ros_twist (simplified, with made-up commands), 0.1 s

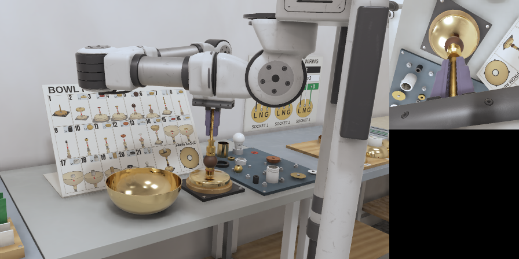R 427 -310 162, 0 0 -100, 100 1 0, 9. Base. Camera 179 738 425, 27 -93 -23, -96 -28 4

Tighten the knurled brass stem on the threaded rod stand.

twist: {linear: {x: 0.000, y: 0.000, z: 0.000}, angular: {x: 0.00, y: 0.00, z: -1.08}}
gripper: {position: 0.024}
cmd_vel: {linear: {x: 0.000, y: 0.000}, angular: {z: 0.00}}
